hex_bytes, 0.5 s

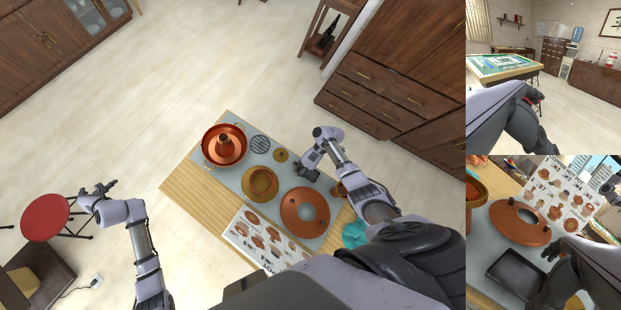R 380 889 225, 0 100 0, -60 0 -80, 83, tips 15 -1 125, 25 96 126, 5 98 125, -11 40 66, -27 38 60. L -530 699 96, -26 72 64, 94 3 34, 96, tips 15 12 123, 26 -105 124, 5 -106 125, -16 -106 122, -40 -102 103. Base. Camera 954, 0 95 31, 100 0 0

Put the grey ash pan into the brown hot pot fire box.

7FF80385A7FD80080A2078017DB7F57FE8077F48008008007FF80280D800800800800800800800800800000800800800800800800800800800800800800800800800800800800
